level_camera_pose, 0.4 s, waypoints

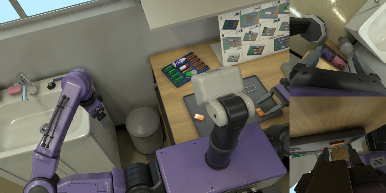R 413 993 570, -78 55 -30, 35 -1 -94, 56. L -284 746 440, 0 100 1, -69 0 72, 93. Base. Camera 1827, -12 82 56, 99 14 0
R603748392422555470535499406056 L429686360500600501431500572093 B500500500

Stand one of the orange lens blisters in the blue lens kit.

R603751392422555471535500406056
